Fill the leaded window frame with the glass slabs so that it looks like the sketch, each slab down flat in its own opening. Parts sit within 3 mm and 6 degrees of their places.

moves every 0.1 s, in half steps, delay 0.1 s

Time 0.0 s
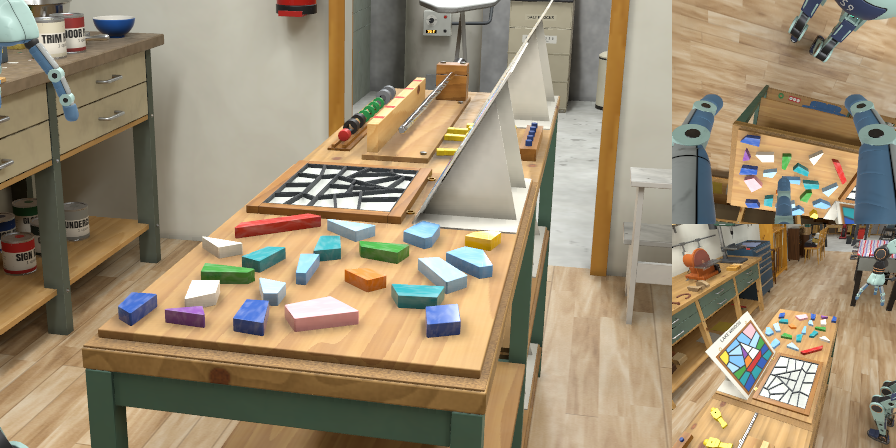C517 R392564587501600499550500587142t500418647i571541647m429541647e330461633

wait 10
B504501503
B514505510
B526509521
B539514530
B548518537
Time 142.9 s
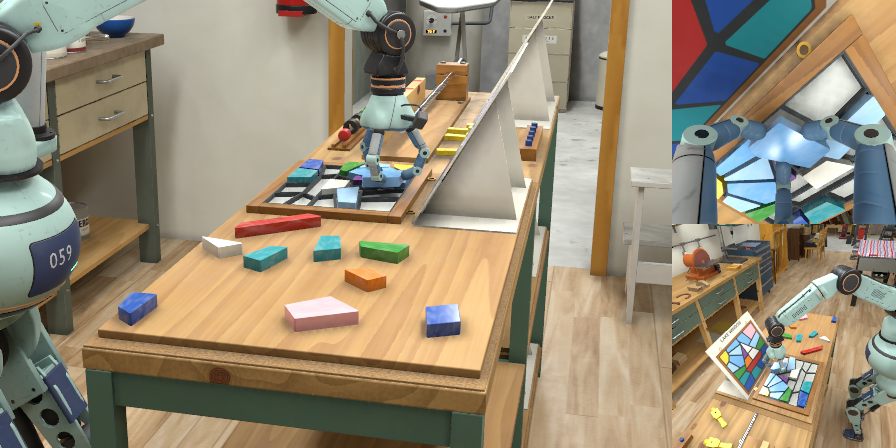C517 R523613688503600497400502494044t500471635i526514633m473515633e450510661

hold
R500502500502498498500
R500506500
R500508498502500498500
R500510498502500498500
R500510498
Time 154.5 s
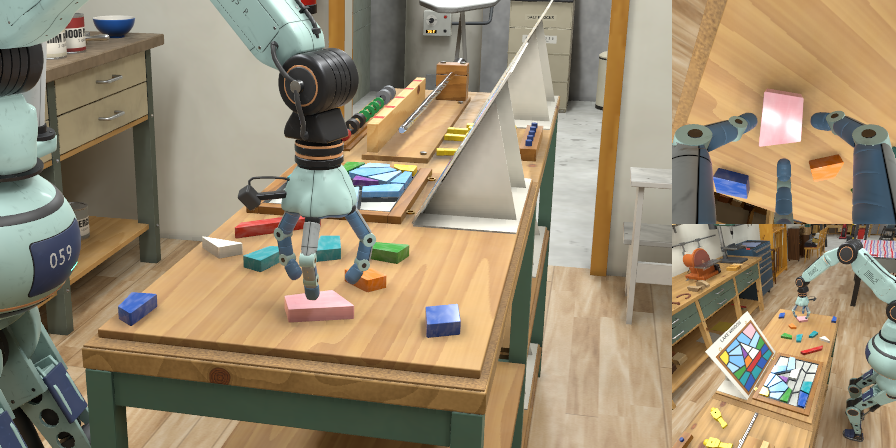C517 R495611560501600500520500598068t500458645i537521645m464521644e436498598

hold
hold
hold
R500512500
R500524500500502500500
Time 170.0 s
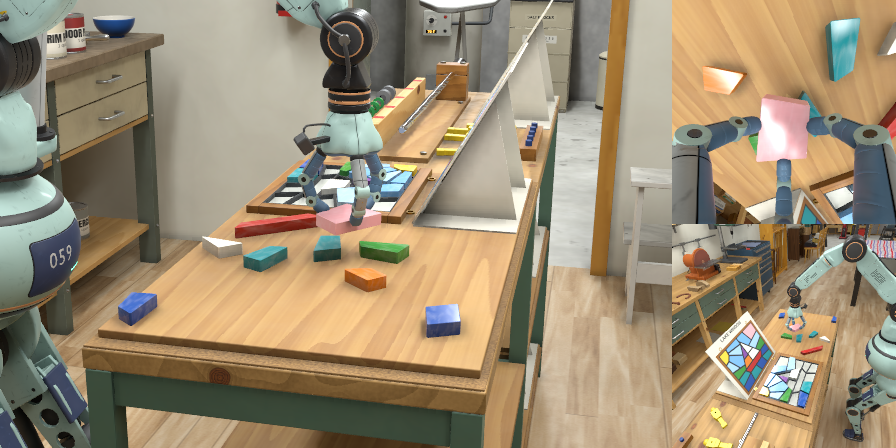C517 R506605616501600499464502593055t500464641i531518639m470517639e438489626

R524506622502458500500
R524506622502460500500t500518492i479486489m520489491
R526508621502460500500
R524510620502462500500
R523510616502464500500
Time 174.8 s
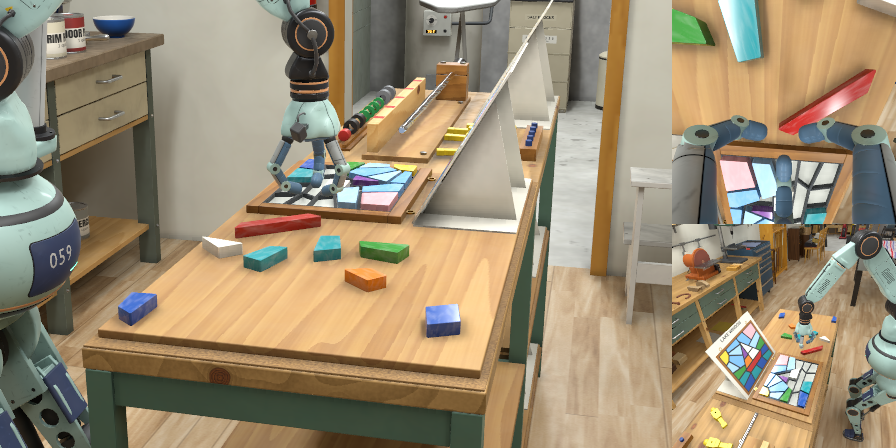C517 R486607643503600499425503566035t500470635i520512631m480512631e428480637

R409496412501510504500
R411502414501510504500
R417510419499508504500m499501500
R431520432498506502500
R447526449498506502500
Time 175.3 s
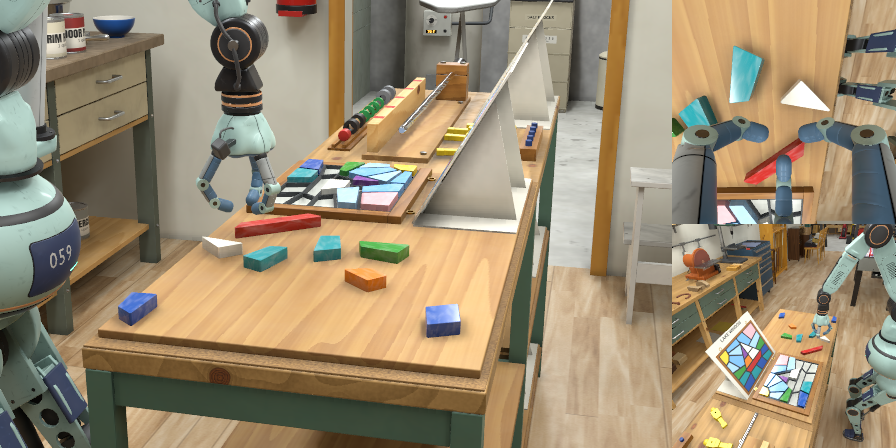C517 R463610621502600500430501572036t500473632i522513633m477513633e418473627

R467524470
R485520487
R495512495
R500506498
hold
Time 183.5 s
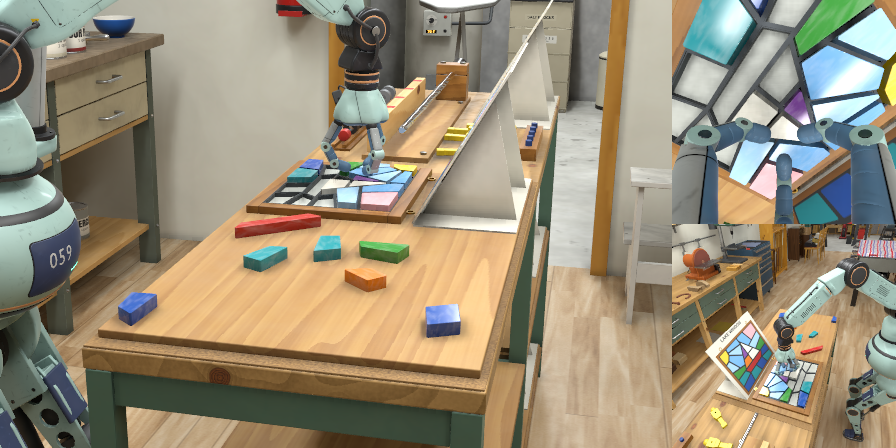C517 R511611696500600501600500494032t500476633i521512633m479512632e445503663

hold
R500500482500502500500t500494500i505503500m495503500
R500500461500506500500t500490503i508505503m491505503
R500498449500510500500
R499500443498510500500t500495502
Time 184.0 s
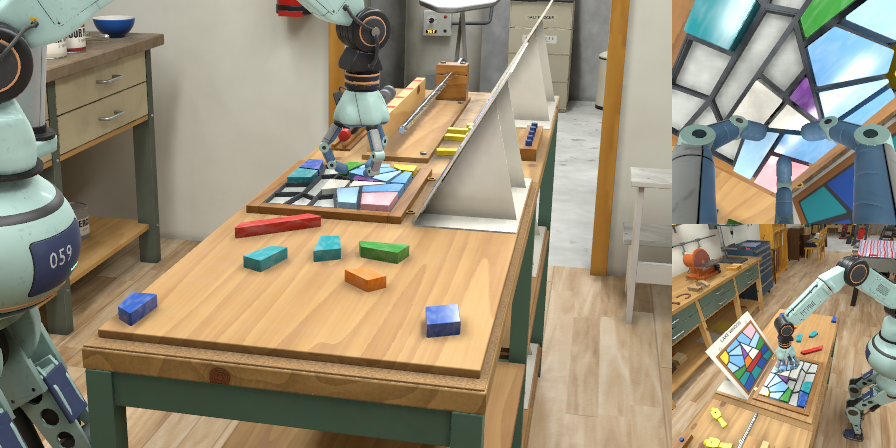C517 R511611689500600501600500490048t500467635i528516635m472516635e445501660

R497500425498514500500
R497500405500520500500
R496500387500526500500
R497500382500528500500
R497500382498528500500
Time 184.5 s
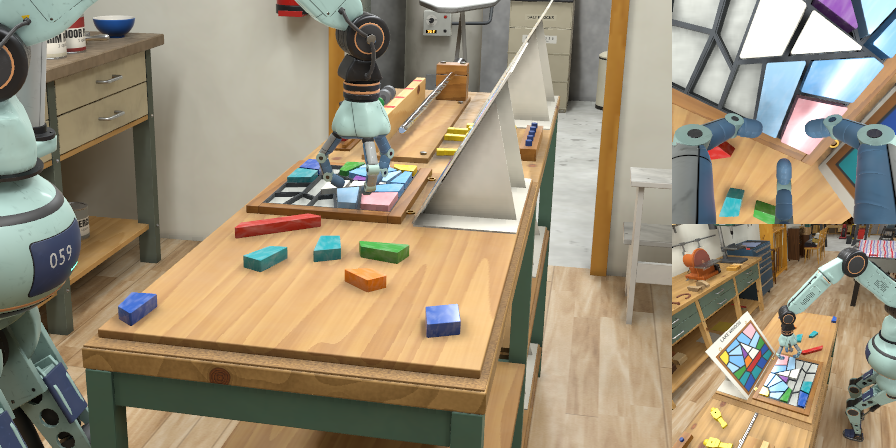C517 R510611663500600501596500471052t500466635i529517635m471517635e444496646

R499500382498530500500
R497500380498530500500
R497500380498530500500
R497500380498530500500
R499502380498530498500
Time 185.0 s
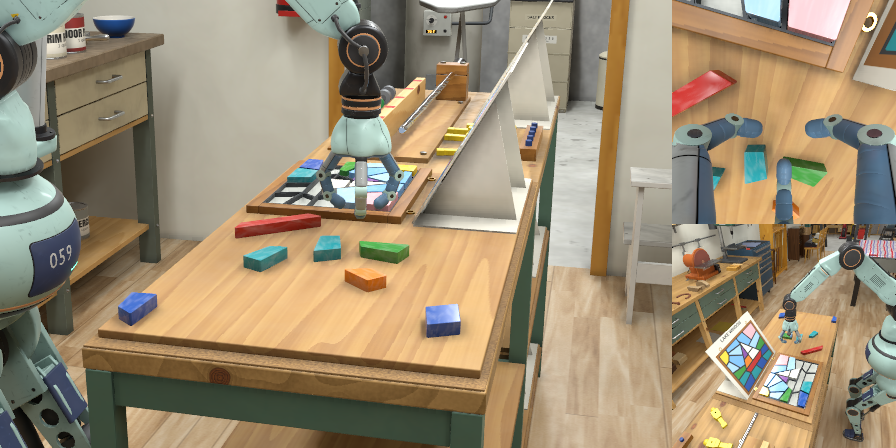C517 R509611630500600501583500445052t500466635i529517635m471517635e443494631

R499502380498530498500
R497502380498528500500
R496502387498524500500
R497502394498522500500
R499504413498518500500
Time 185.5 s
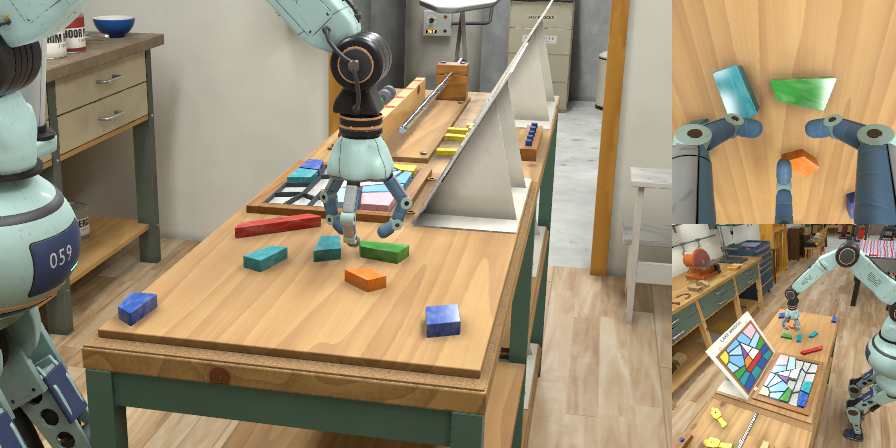C517 R508612598501600500567500426052t500466635i529517635m471517635e442497616

R499504431498512500500
R499504453498508500500
R499504474
R500502488
R501502496500500498500
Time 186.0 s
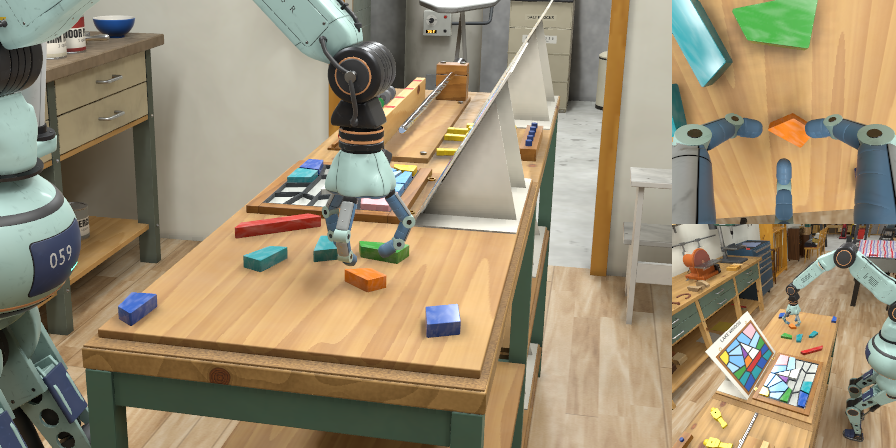C517 R508613586500600499562499422052t500466635i529517635m471517635e443499611

hold
hold
hold
R500512502
R500524502
R500530502
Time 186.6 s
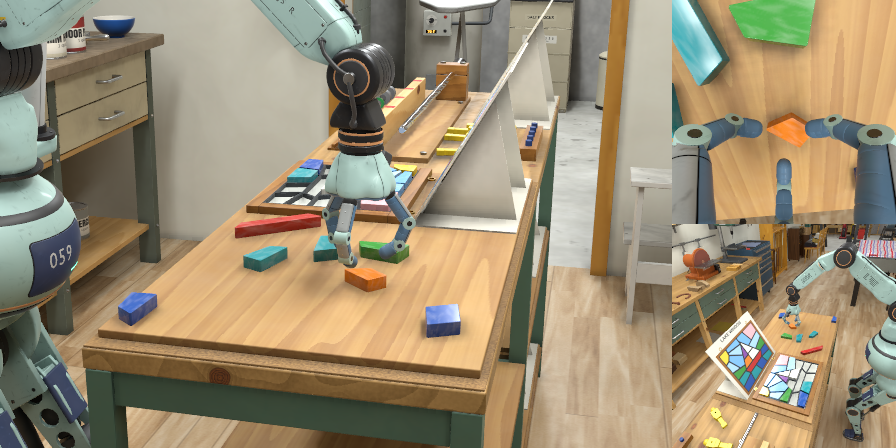C517 R508615586501600499562499421052t500466635i529517635m471517635e444500610

R500528500
R500520500
hold
R500504500
R500502500
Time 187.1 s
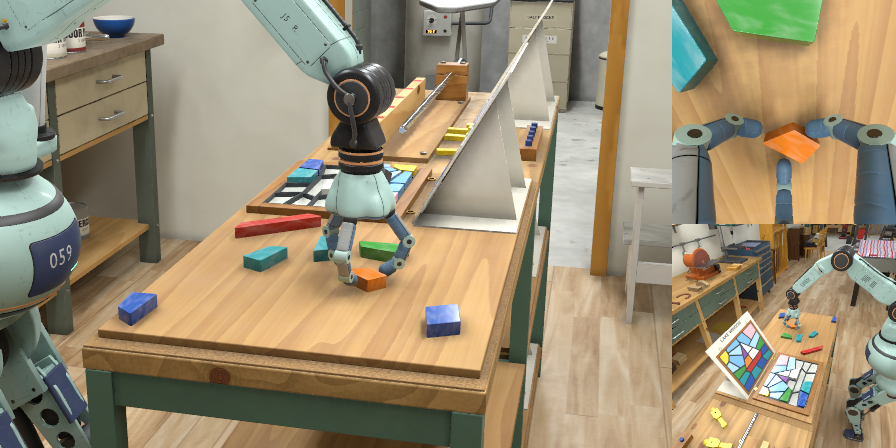C517 R508620586501600499562499422052t500466635i529517635m471517635e445503610

hold
hold
Rt500506497i496498497m504498497
hold
Rm504498498
Ri496497499m504498499
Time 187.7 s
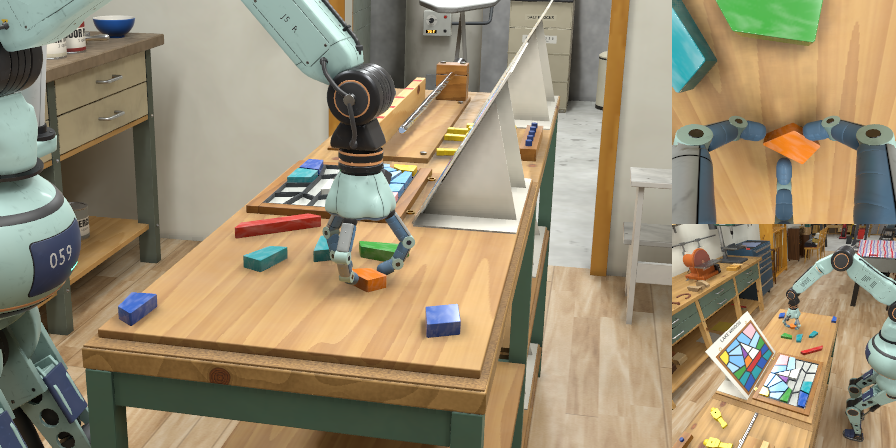C517 R508620586501600499562499422043t500471633i526515633m474515633e445503610

Ri495497500m504497500
Rm504497500
Rt500495501i499500500m501499500
Rt500504499i497498498m503499498
Rt500509497i492496495m508496495
Rt500513495i487493492m512493492
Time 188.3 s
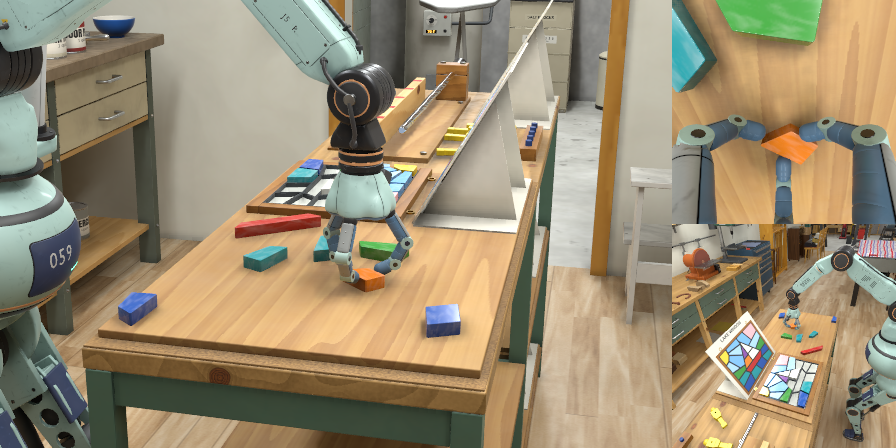C517 R508620586501600499562499422038t500472632i523512633m477513632e445503610

Rt500509496i487494492m513493492
hold
Rm514494492
Rt500504498i487498494
Ri487499494
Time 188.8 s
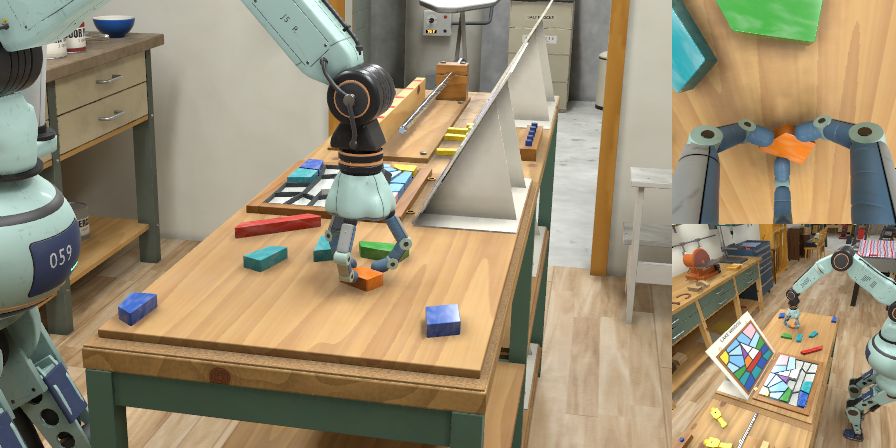C517 R508620586501600499562499422031t500480630i522508631m477511632e445503610

hold
hold
R500480508i486500494
R498460521500502502500
R498450549500508500500
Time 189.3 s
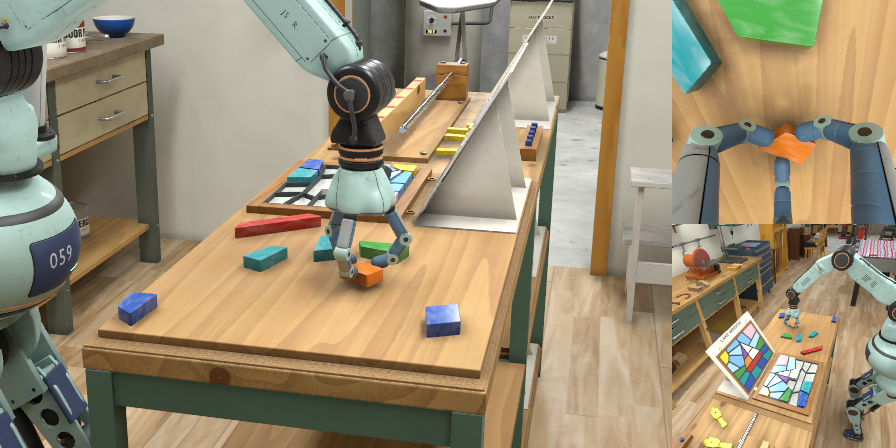C517 R508616589501600499561499421031t500480630i522509631m476511632e444500611

R496452580500514500500
R496460605500518500500m515494491
R494470615500522502500i486500494
R495472617500526502500
R497472617502528500500i486501494
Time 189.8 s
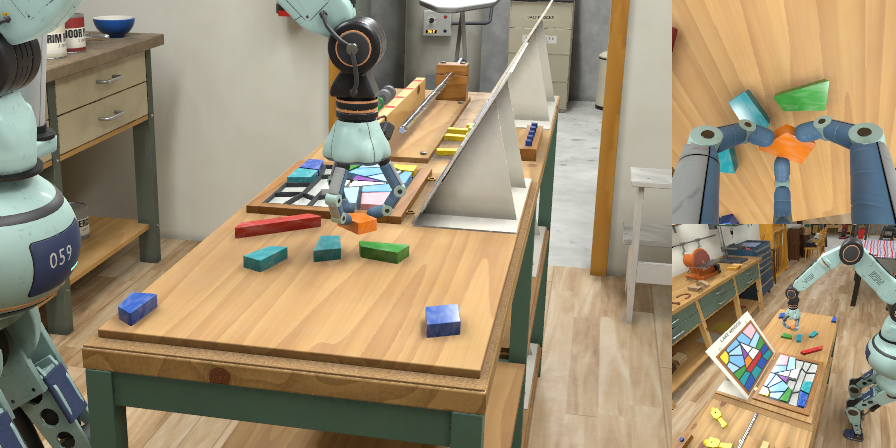C517 R507606616501600499546499411031t500480630i522509631m476511632e439490625

R497476621502530500500
R497480619500532500500
R497488621500534500500
R495496621502534500500
R495506619502534500500t500503499i486501494
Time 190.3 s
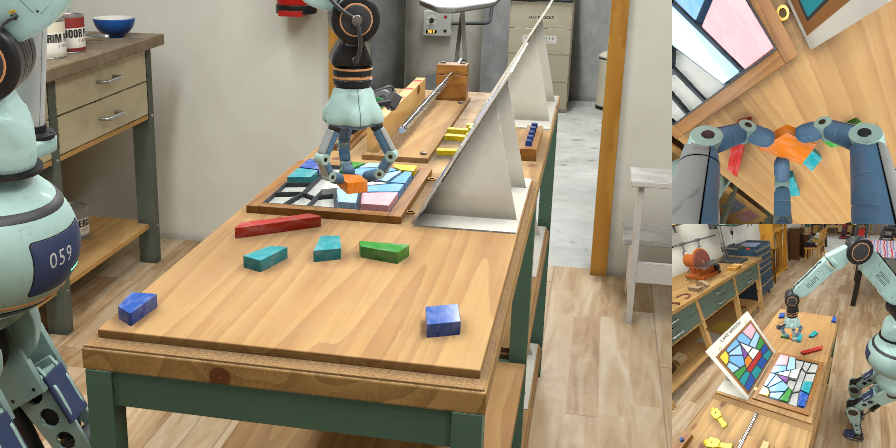C517 R506602649501600499517499401031t500480630i522509631m476511632e437488640

R497510617502532500500
R497512619502532500500m516495491
R495516621502532502500
R495516621502532500500
R497518619502530500500
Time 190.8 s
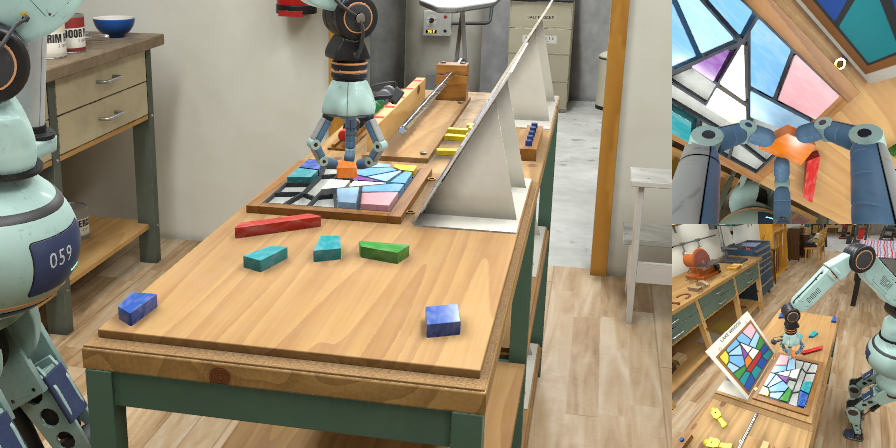C517 R505605682501600499487500401031t500480630i521510632m475511632e439493656

R496520613500528500500
R497522607500526500500
R497522588502520500500
R497520568502512500500t500502499
R498516543502506498500
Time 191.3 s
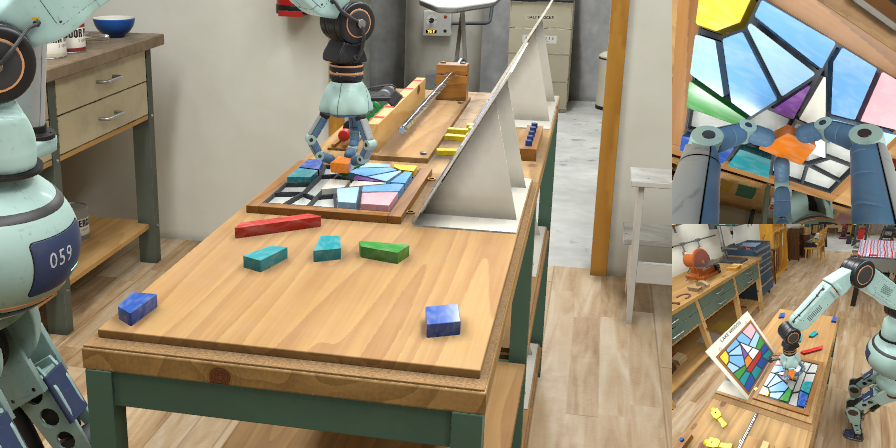C517 R504611708500600500466500406031t500480630i521510632m475511632e442503670

R499512525
R500506510
R500502502
hold
hold
Rm517496491
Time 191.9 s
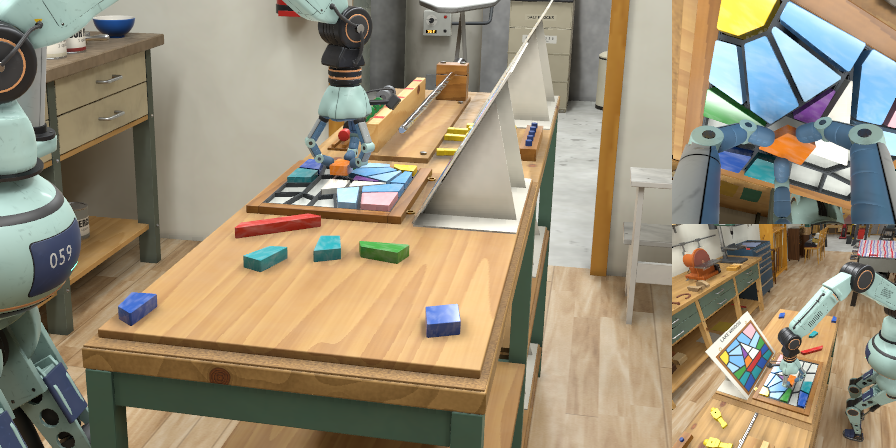C517 R504612711501600500466500406031t500480630i521510632m475511632e442504672

Ri486501494
Rm517496490
Rt500501499
R500500500
R500504500501496504500
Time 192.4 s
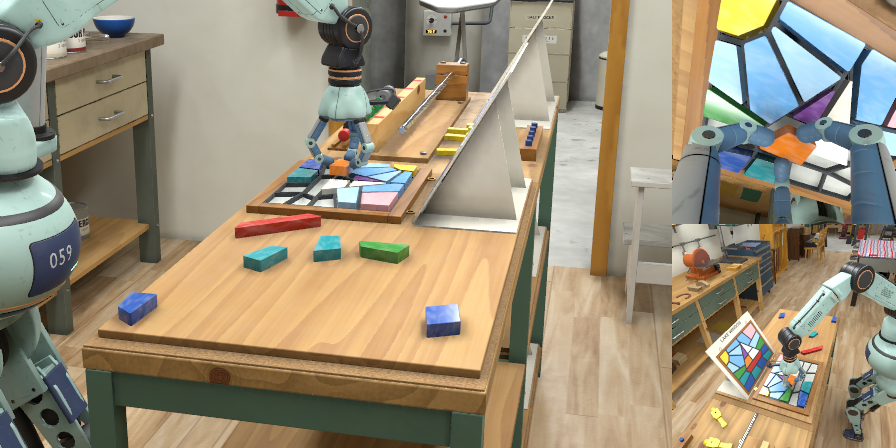C517 R504612711501600500466501406031t500480630i522511632m476511632e442504672

R500508502503494505500
R502512502503492505500
R500512500i485499492
R500512498500498502500m517496490
R500508500
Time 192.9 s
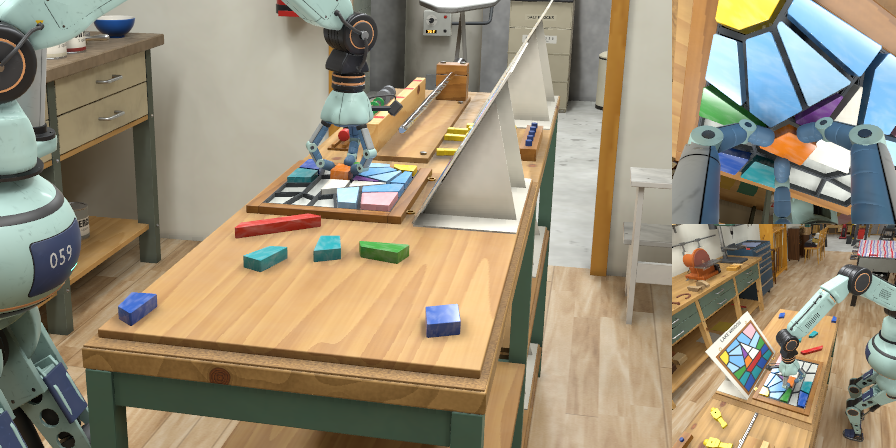C517 R504615711497600502470501405031t500480630i522511632m476511632e444507672

R500506500
hold
Rm517497490
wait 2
R498500502500498498500m517497491
R498500502501496496500t500501500
